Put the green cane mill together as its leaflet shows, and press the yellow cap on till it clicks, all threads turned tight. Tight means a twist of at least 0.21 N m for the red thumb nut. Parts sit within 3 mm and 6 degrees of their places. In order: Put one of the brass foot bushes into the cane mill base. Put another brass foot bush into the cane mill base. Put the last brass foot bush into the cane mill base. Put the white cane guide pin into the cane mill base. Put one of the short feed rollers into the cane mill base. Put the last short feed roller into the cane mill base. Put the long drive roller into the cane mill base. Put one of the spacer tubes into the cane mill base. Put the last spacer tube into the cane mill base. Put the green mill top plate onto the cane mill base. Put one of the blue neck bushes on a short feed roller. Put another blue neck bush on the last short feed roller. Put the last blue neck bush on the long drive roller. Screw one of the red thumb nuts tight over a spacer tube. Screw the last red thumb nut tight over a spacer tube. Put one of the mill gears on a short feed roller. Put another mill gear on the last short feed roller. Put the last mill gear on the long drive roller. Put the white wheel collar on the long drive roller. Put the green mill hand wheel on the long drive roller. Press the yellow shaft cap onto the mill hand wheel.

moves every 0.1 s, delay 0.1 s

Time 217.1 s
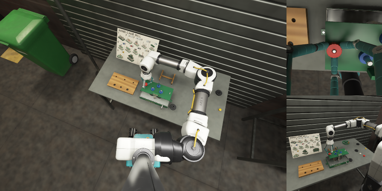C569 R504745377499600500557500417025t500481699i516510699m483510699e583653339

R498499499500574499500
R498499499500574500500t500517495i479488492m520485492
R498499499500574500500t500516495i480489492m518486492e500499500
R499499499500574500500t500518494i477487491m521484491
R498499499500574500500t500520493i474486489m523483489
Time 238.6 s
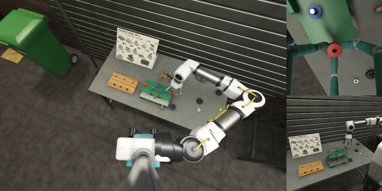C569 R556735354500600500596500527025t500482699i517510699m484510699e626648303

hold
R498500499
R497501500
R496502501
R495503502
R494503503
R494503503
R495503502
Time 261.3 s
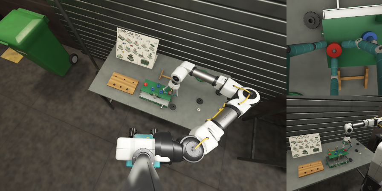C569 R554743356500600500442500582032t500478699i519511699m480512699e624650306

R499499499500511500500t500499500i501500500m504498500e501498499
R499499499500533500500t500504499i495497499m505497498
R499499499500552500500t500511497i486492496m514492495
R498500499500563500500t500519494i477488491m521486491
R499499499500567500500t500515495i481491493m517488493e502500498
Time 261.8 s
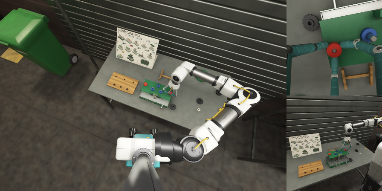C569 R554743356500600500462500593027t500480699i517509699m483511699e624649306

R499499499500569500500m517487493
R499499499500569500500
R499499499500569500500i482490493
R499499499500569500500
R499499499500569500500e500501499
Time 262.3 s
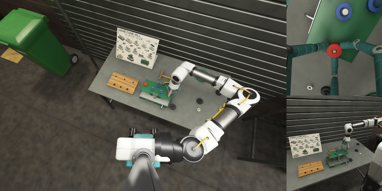C569 R553743356500600500554500584025t500481699i516510699m483511699e624650306

R499499499500570500500
R499499499500569500500
R499499499500569500500
R499499498500569500500e501501498
R499499498500569500500
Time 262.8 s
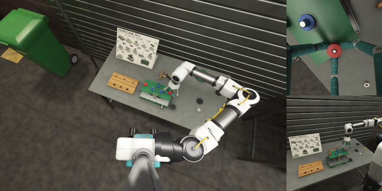C569 R554744356500600500600500502025t500481699i517509699m483511699e624651306

R499499498500569500500
R499499498500569500500
R498499498500569500500i481491493m516487493e500503499
R498499499500570500500t500516495i478490492m518485492
R498499499500569500500t500519494i476489491m521484491
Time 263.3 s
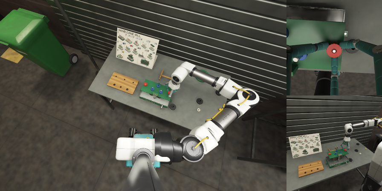C569 R554744356500600500558500419025t500481699i517509699m484510699e624652306

R498499499500569500500t500521493i473487489m524483490e502501498
R498499499500569500500m524483489
R498499499500569500500
R498499499500569500500e500501499
R498499499500569500500
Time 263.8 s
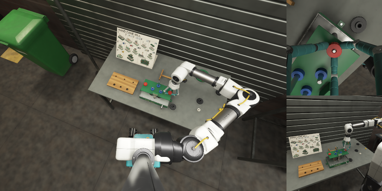C569 R554743356500600500465500406025t500481699i516510699m483510699e624651306

R498499499500569500500
R498499499500570500500t500514496i482491494m516488494
R498499499500570500500t500516495i480489492m518486493e503502497
R498499499500569500500t500519494i477488491m521485491
R498499499500569500500t500516495i480489492m519486492
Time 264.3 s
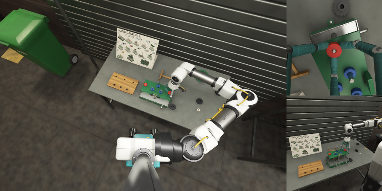C569 R553745356500600500403500477025t500481699i516510699m483510699e624654306

R499499499500557500500t500519494i477488491m522485491
R499499499500537500500t500516495i480489492m519487492
Rt500514496i483491494m517488494
hold
hold
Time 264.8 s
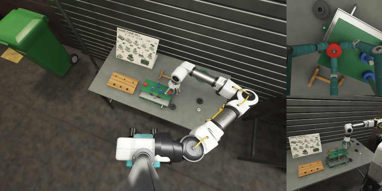C569 R553743356500600500411500545025t500481699i516510699m483509699e624653306

Rm517488493
Rt500511497i487492495m513491495
Rt500504499i496497499m504497499
Rt500499500i501500500m499500500
R499499500t500499500i501501500m499501500
R499499500500496500500t500498500i501501500m499501500
R499499500500477500500t500498500i502501500m498501500e502496498
R499499499500454500500t500496500i503502500m497501500
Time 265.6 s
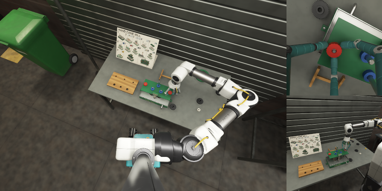C569 R553743356500600500410500544030t500478699i518511699m481511699e624653306

R499499499500437500500t500498500
R498499499500429500500i502501500m498501500
R499499499500427500500t500499500i502501500m499501500e500498499
R499499499500426500500
R499499499500426500500t500498500
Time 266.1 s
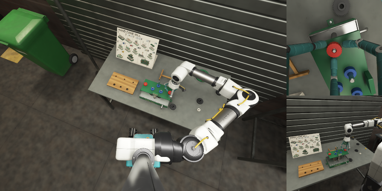C569 R553744356500600500409500458037t500475699i522513699m478512699e624653306

R499499498500426500500m500501500
R499499499500426500500e502499498
R499498499501426500500
R498498499501426500500
R498498499500426500500e502498498
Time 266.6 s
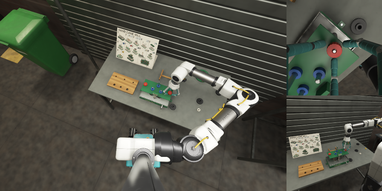C569 R554744356500600500491500400039t500474699i522513699m478513699e624652306

R499499499500426500500
R499499499500426500500
R499499499500426500500e503498497
R499499499500426500500
R499499499500426500500
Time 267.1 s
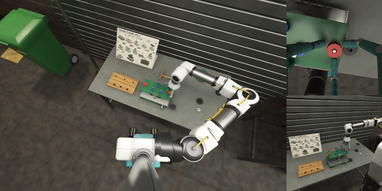C569 R554743356500600500582500442039t500474699i522513699m478513699e624651306

R499499499500427500500e500498499
R499499499500427500500
R499499499500426500500
R499499498500426500500
R499499499500426500500e502498498
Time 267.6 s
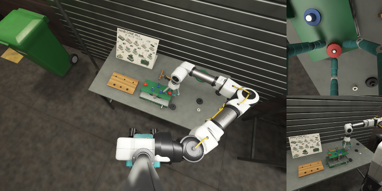C569 R554744356500600500591500541039t500474699i522513699m478513699e624651307

R499499499500426500500
R499499499500426500500
R498498499500426500500
R499498499500426500500e502498498
R499498499500426500500
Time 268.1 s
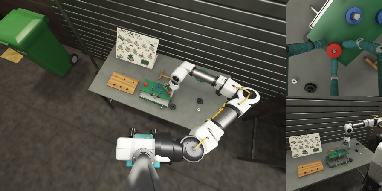C569 R553744356500600500510500599039t500474699i522513699m478513699e624650306

R499498499500430500500t500502500i499499500m502498500
R499499499500449500500t500507500i497498500m504497500
Rt500504500
Rt500504500i497498500m504498500
R498499499500501500500t500504500i497498500m504498500
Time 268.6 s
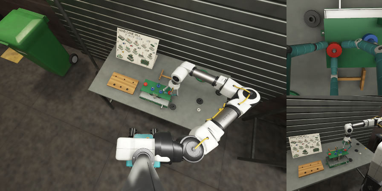C569 R554744356500600500440500580031t500478699i520512699m481511699e624650306

R498499499500523500500
R498499499500546500500t500499500i497498500m500500499e501499499
R498499499500563499500t500505499i495497499m507496498
R498499499500571499500t500513496i484492495m517489494
R499500499500573500500t500520493i477489491m524484490
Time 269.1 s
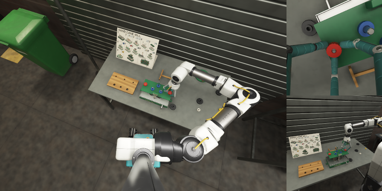C569 R553744356500600500483500599028t500479699i518509699m483511699e624650307

R499499499500574500500t500516494i482492493m519486492
R499499499500574500500t500515495e503501497
R499499499500574500500
R499499499500574500500
R499499499500574500500
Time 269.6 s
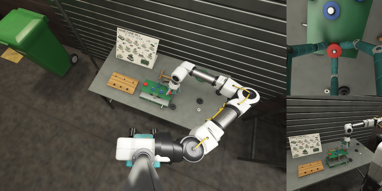C569 R553743356500600500577500564025t500481699i517509699m483511699e624650307

R499499499500574500500e501501498
R499499499500574499500
R499499499500574499500
R499499499500574500500i482492493m518485492
R499499499500574500500t500516495i479490492m521483491e502503497
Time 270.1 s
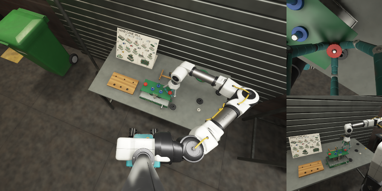C569 R554744356500600500594500466025t500481699i517509699m483511699e624651307

R499499498500575500500t500514495i482492493m518485492
R498499498500575500500t500514496
R498499499500574500500t500515495i481491493m520485492e501501498
R498499499500574499500
R498499499500574499500t500518494i478490491m522483490
